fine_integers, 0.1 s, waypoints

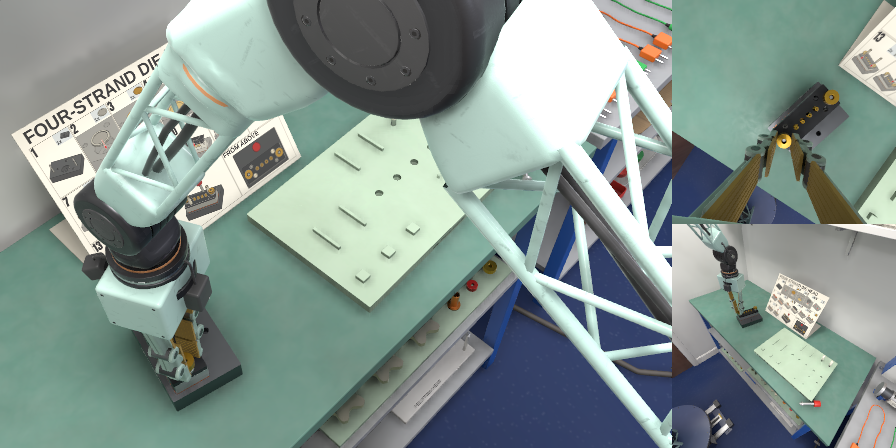R 784 165 105, 0 0 -100, 45 -89 0, 27. Camera 294 377 1041, 42 -44 -79, -72 -69 0
78358,16480,10549,-30577,-7208,-57,2664

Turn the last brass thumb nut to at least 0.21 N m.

78427,16464,10573,-30542,-7284,-81,3409
